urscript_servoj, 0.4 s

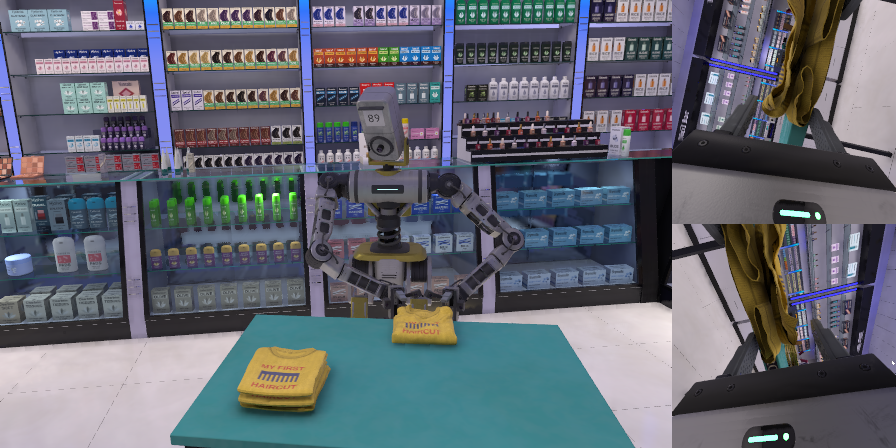R joints 47 6 -114 81 -54 -85 28, 451 65 17, 96 26 11, -11 0 99, 72. L joints 16 51 -72 99 -90 -55 44, 451 193 16, 96 -26 11, 11 0 -99, 72. Torso joints 406. Base. Camera 1967 94 679, -96 -15 -24, -15 99 -3
servoj([0.8253, 0.1090, -1.9981, 1.4175, -0.9350, -1.4884, 0.4803]) # right
rq_move(88) # right
servoj([0.2828, 0.8885, -1.2585, 1.7343, -1.5772, -0.9516, 0.7634]) # left
rq_move(88) # left
set_torso([0.406])
set_base([0.000, 0.000, 0.0000])

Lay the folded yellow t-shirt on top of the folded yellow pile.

servoj([0.8438, 0.1277, -1.9765, 1.4719, -0.8939, -1.4721, 0.4455]) # right
rq_move(112) # right
servoj([0.2869, 0.9180, -1.2408, 1.7956, -1.5007, -0.9089, 0.7127]) # left
rq_move(113) # left
